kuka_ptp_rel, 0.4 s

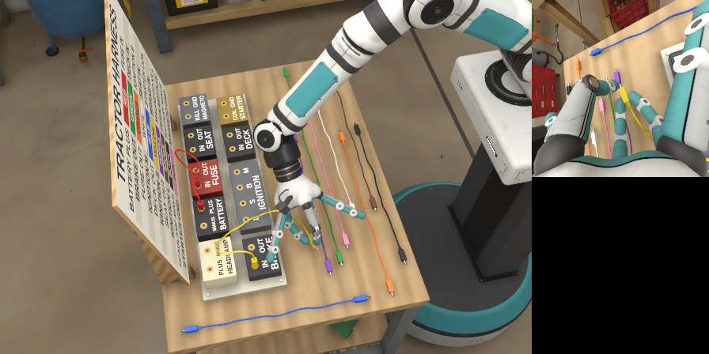R joints -4 48 94 51 62 43, 580 209 69, -19 68 -71, 19 -68 -70, 23, tips 0 -17 146, 113 -37 129, 12 17 148, -12 17 148, -112 -36 130. Torso joints 745. Base. Camera 731 747 1171, -6 -55 -84, -98 18 -5

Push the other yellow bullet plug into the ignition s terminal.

PTP_REL {A1 -1.20, A2 -3.01, A3 -2.76, A4 -9.63, A5 0.61, A6 5.32}
GRIP(6.2)
SET_middle({middle_x -1.2, middle_y -1.2, middle_z -1.3})
SET_ring({ring_x 1.3, ring_y -1.8, ring_z -1.7})
